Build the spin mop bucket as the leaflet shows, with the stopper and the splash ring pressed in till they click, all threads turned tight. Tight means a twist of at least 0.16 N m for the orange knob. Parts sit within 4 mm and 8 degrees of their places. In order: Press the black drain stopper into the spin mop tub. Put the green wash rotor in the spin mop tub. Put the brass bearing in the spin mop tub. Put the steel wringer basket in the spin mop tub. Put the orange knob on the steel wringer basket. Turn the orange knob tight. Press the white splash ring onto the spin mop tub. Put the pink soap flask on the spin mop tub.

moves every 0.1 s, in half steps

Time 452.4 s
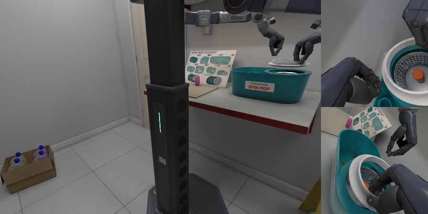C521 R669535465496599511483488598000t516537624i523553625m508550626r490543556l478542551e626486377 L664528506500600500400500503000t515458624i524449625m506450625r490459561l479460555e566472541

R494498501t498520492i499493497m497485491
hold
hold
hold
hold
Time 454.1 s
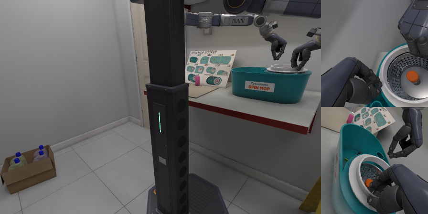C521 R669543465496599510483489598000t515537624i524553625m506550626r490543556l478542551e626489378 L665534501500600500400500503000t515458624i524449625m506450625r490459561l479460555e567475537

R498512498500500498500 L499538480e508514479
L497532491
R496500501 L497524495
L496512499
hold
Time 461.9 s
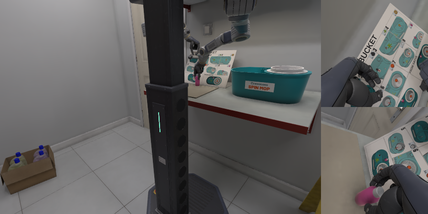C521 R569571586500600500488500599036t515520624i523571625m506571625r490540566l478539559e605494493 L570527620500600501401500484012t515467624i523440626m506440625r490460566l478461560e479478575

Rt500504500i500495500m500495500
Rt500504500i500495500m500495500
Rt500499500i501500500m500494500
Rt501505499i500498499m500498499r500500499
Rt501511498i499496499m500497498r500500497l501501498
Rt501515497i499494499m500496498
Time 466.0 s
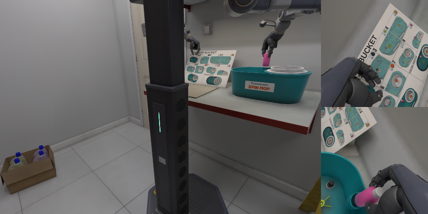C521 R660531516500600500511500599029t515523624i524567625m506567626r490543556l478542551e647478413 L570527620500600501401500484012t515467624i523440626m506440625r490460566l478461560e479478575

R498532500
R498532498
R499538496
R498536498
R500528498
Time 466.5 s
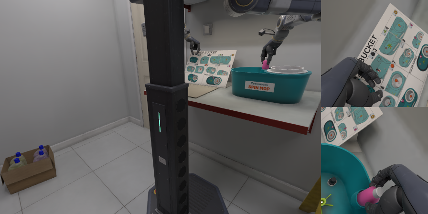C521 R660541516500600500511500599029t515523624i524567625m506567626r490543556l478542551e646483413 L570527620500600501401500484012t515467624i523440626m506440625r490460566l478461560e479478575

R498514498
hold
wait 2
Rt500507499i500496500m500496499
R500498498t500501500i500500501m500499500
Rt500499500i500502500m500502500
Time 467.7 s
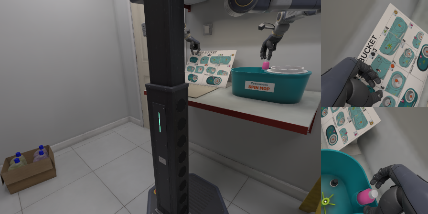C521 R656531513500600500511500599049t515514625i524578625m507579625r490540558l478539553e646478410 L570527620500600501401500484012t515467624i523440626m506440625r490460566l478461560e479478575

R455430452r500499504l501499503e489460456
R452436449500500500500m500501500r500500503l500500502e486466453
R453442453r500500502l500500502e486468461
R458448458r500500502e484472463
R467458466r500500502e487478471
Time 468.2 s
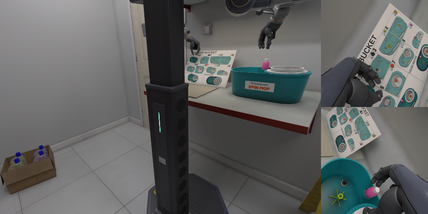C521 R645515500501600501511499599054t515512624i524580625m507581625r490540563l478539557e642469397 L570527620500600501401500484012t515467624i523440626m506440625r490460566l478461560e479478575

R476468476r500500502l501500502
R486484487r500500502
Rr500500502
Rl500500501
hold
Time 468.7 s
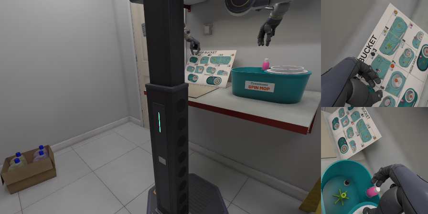C521 R642512498500600501511499599054t515512624i524580625m507581625r490540566l479539559e640467394 L570527620500600501401500484012t515467624i523440626m506440625r490460566l478461560e479478575

hold
R498498498
hold
hold
hold
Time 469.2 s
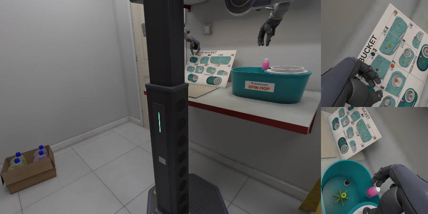C521 R642512498500600501511499599054t515512624i524580625m507581625r490540566l479539559e640467394 L570527620500600501401500484012t515467624i523440626m506440625r490460566l478461560e479478575

hold
hold
hold
hold
hold
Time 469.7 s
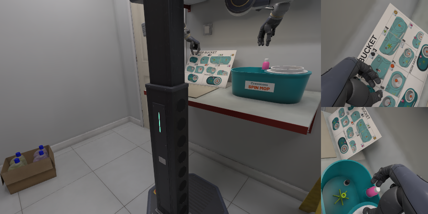C521 R642512498500600501511499599054t515512624i524580625m507581625r490540566l479539559e640467394 L570527620500600501401500484012t515467624i523440626m506440625r490460566l478461560e479478575

done
